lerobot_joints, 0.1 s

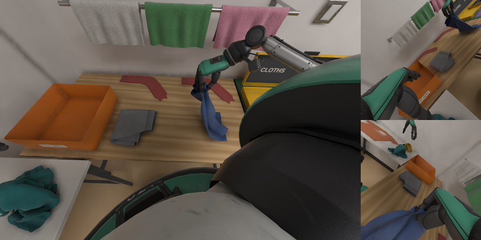R joints -40 68 45 124 105 -67 -43, 351 -319 234, 4 9 -100, 55 83 10, 0, tips 17 34 125, 19 50 125, 4 47 125, -12 47 121, -28 49 109. L joints 47 110 -55 123 136 -39 -56, 373 332 262, 12 -13 -99, -64 75 -17, 96, tips 15 12 123, 21 -105 124, 4 -106 125, -13 -107 122, -28 -104 102. Torso joints 331. Base. Head -31 54. Camera 81 -38 574, 46 -30 -84, -52 -85 2
{"right_j1.pos": -39.7, "right_j2.pos": 68.3, "right_j3.pos": 45.0, "right_j4.pos": 123.5, "right_j5.pos": 105.1, "right_j6.pos": -66.8, "right_j7.pos": -42.7, "right_grip.pos": 0, "right_thumb_x.pos": 16.6, "right_thumb_y.pos": 34.1, "right_thumb_z.pos": 124.8, "right_index_x.pos": 19.2, "right_index_y.pos": 49.5, "right_index_z.pos": 125.2, "right_middle_x.pos": 4.4, "right_middle_y.pos": 47.3, "right_middle_z.pos": 125.3, "right_ring_x.pos": -12.5, "right_ring_y.pos": 46.8, "right_ring_z.pos": 121.4, "right_little_x.pos": -27.6, "right_little_y.pos": 49.2, "right_little_z.pos": 109.3, "left_j1.pos": 46.8, "left_j2.pos": 110.2, "left_j3.pos": -55.4, "left_j4.pos": 122.5, "left_j5.pos": 136.1, "left_j6.pos": -39.5, "left_j7.pos": -56.3, "left_grip.pos": 100, "left_thumb_x.pos": 15.2, "left_thumb_y.pos": 12.4, "left_thumb_z.pos": 122.7, "left_index_x.pos": 21.0, "left_index_y.pos": -105.0, "left_index_z.pos": 124.5, "left_middle_x.pos": 3.8, "left_middle_y.pos": -106.2, "left_middle_z.pos": 125.4, "left_ring_x.pos": -12.6, "left_ring_y.pos": -106.8, "left_ring_z.pos": 121.7, "left_little_x.pos": -28.2, "left_little_y.pos": -104.3, "left_little_z.pos": 102.2, "t1.pos": 330.6, "forward.pos": 0.0, "left.pos": 0.0, "turn_left.pos": 0.0, "pan.pos": -31.5, "tilt.pos": 54.5}

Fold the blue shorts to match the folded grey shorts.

{"right_j1.pos": -40.9, "right_j2.pos": 74.6, "right_j3.pos": 40.0, "right_j4.pos": 123.2, "right_j5.pos": 105.0, "right_j6.pos": -57.9, "right_j7.pos": -41.0, "right_grip.pos": 0, "right_thumb_x.pos": 17.0, "right_thumb_y.pos": 57.2, "right_thumb_z.pos": 115.3, "right_index_x.pos": 19.4, "right_index_y.pos": 34.8, "right_index_z.pos": 119.5, "right_middle_x.pos": 4.2, "right_middle_y.pos": 41.2, "right_middle_z.pos": 122.6, "right_ring_x.pos": -12.0, "right_ring_y.pos": 46.9, "right_ring_z.pos": 121.9, "right_little_x.pos": -28.0, "right_little_y.pos": 49.7, "right_little_z.pos": 109.2, "left_j1.pos": 46.8, "left_j2.pos": 110.1, "left_j3.pos": -55.4, "left_j4.pos": 122.5, "left_j5.pos": 136.2, "left_j6.pos": -39.5, "left_j7.pos": -56.3, "left_grip.pos": 100, "left_thumb_x.pos": 15.2, "left_thumb_y.pos": 12.5, "left_thumb_z.pos": 122.6, "left_index_x.pos": 21.0, "left_index_y.pos": -105.9, "left_index_z.pos": 124.4, "left_middle_x.pos": 3.9, "left_middle_y.pos": -106.8, "left_middle_z.pos": 125.3, "left_ring_x.pos": -12.6, "left_ring_y.pos": -106.8, "left_ring_z.pos": 121.7, "left_little_x.pos": -28.1, "left_little_y.pos": -104.5, "left_little_z.pos": 102.6, "t1.pos": 330.5, "forward.pos": 0.0, "left.pos": 0.0, "turn_left.pos": 0.0, "pan.pos": -31.5, "tilt.pos": 54.5}
